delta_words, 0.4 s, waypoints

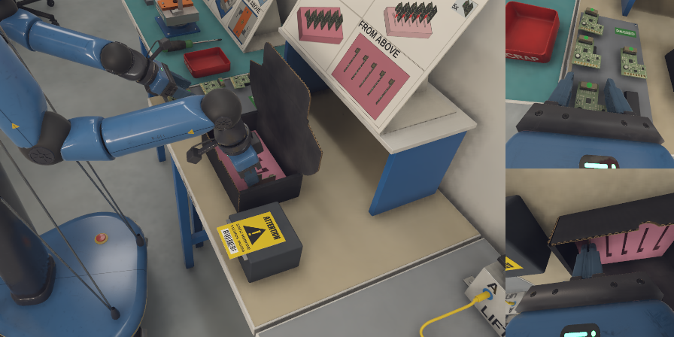R 27 733 671, 28 95 12, -41 0 91, 2. L -146 768 1023, 72 63 29, 37 0 -93, 58. Base. Camera 794, 3 72 69, 100 -4 0

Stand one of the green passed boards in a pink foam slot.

R down 1 open 10 L right 0 close 30 B500500500
